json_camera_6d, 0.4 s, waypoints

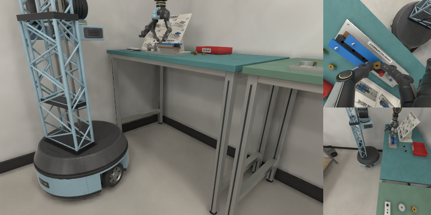R -5 -450 1215, 0 94 35, -98 -7 18, 18, tips 0 -22 177, 30 126 155, 0 19 179, -30 126 156. Base. Camera 951, 1 -94 -35
{"arm": {"position": [-0.005, -0.450, 1.215], "rotation": [-0.198, 0.341, -0.919, -0.980, -0.072, 0.185], "gripper": 0.018, "thumb": [0.000, -0.022, 0.177], "index": [0.030, 0.126, 0.155], "middle": [0.000, 0.019, 0.179], "ring": [-0.030, 0.126, 0.156]}, "base": [0.000, 0.000, 0.000]}

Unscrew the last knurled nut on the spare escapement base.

{"arm": {"position": [-0.005, -0.449, 1.216], "rotation": [-0.198, 0.341, -0.919, -0.980, -0.072, 0.185], "gripper": 0.018, "thumb": [0.000, -0.022, 0.177], "index": [0.030, 0.126, 0.156], "middle": [0.000, 0.020, 0.180], "ring": [-0.030, 0.125, 0.156]}, "base": [0.000, 0.000, 0.000]}
